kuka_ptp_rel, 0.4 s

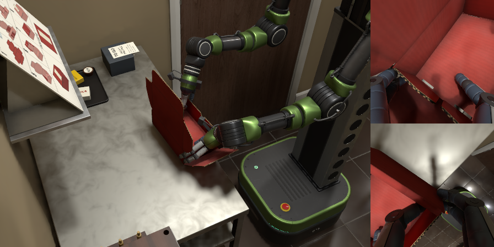R joints -6 5 100 25 -68 136, 565 -130 898, 12 -2 -99, -69 -72 -7, 5, tips 0 -6 141, 12 17 145, -12 15 145. L joints -2 16 79 43 -95 24, 638 76 895, 57 -38 -73, -75 -59 -28, 88, tips 0 52 145, 12 -55 147, -12 -51 147. Torso joints 691. Base. Camera 1041 884 2013, -29 -61 -74, -90 43 0

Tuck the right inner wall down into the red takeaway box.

R: PTP_REL {A1 -0.77, A2 2.36, A3 6.40, A4 2.69, A5 -10.47, A6 -9.58}
R: GRIP(74.8)
R: SET_thumb({thumb_x 0.0, thumb_y -40.4, thumb_z 4.1})
R: SET_index({index_x 0.0, index_y 30.9, index_z 2.0})
R: SET_middle({middle_x 0.0, middle_y 35.4, middle_z 1.0})
L: PTP_REL {A1 0.81, A2 2.31, A3 -0.48, A4 1.09, A5 -4.23, A6 4.34}
L: GRIP(82.6)
L: SET_thumb({thumb_x 0.0, thumb_y -4.6, thumb_z 1.1})
L: SET_index({index_x 0.0, index_y 3.9, index_z 0.3})
L: SET_middle({middle_x 0.0, middle_y 2.8, middle_z 0.1})
